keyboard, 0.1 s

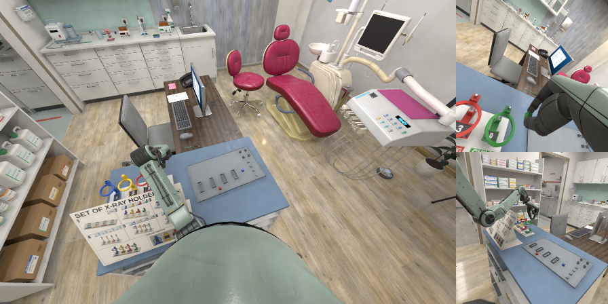R -342 702 503, 0 100 3, -8 -3 100, 1, tips 19 41 149, 21 69 151, 8 53 78, -14 50 69. Base. Camera 895, 0 77 64, 100 0 0

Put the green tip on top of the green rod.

> a12 f3 w1 q2 x1
